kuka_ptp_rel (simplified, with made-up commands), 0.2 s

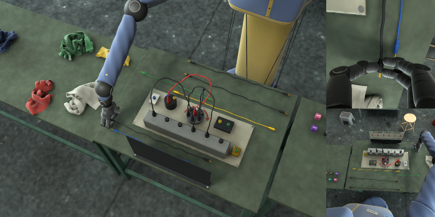R joints 78 33 -108 42 -62 6 100, 973 -519 890, 7 -7 -100, 99 9 6, 8, tips 0 -16 158, 15 14 160, -15 15 159. Torso joints 931. Base. Camera 1469 321 2623, -36 -31 -88, -51 86 -9

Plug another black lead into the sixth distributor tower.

PTP_REL {A1 2.76, A2 3.66, A3 1.51, A4 6.04, A5 -1.07, A6 -0.86, A7 -1.69}
GRIP(0.0)
SET_thumb({thumb_x 0.0, thumb_y -0.8, thumb_z 1.1})
